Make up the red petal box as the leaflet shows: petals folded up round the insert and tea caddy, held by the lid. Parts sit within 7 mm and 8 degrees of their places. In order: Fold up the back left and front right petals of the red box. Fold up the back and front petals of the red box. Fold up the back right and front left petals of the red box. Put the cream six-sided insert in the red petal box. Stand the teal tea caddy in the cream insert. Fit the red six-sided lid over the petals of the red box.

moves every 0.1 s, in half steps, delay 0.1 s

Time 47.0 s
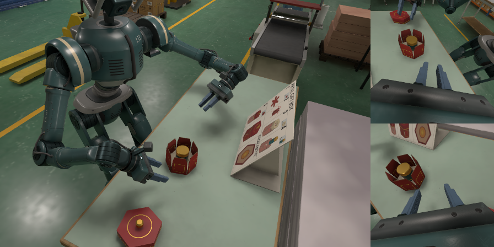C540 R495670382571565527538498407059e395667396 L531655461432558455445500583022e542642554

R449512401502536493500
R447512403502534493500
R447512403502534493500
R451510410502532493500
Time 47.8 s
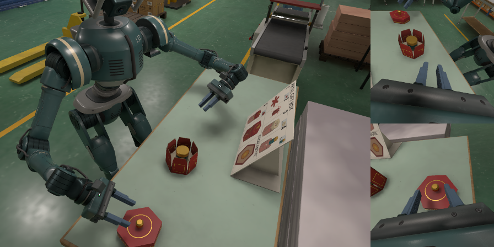C540 R476674346582557494493499400059e382668400 L531655461432558455445500583022e542642554

R500498500
hold
hold
R514514501500500500490
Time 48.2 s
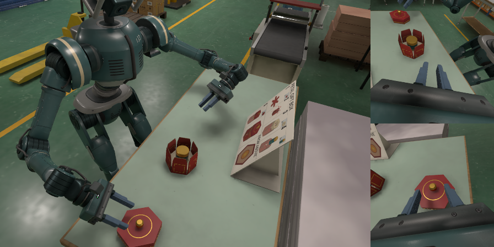C540 R475674346582558493492499400059e381668400 L531655461432558455445500583022e542642554

R528528499502500499500
R533534498
R530530498
R526528499
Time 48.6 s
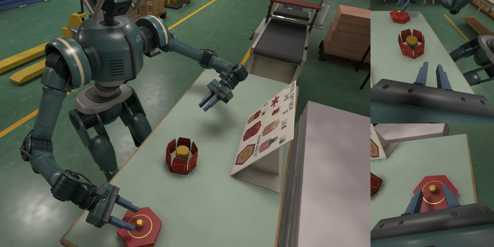C540 R480679345582557494493500400049e385669400 L531655461432558455445500583022e542642554

R521524500
R513514500
R504506499501500502500
hold
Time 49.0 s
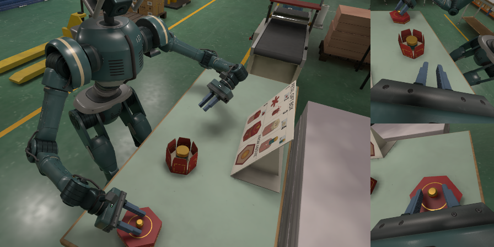C540 R484683345582557494493500400049e388670401 L531655461432558455445500583022e542642554

hold
R498500501500500500460
R498500501500500500460
R500500500500500500460
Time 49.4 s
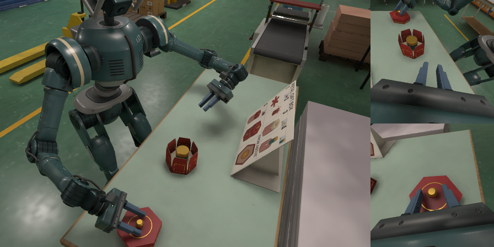C540 R484684345582558494493501400045e388670400 L531655461432558455445500583022e542642554

R500500500500500500464
hold
R500500500
R500496500
